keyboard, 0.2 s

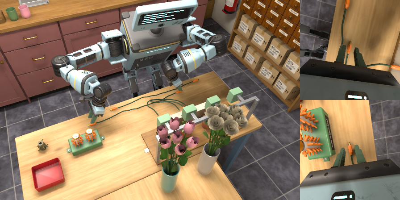R -299 1117 801, -38 90 -19, -45 0 89, 30. L 203 1119 1052, 38 91 19, 44 0 -90, 26. Base. Camera 1172, 2 76 65, 100 -2 0

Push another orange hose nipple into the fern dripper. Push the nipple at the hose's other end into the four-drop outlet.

R> d2 f19 s1 e1 L> d1 f18 q1
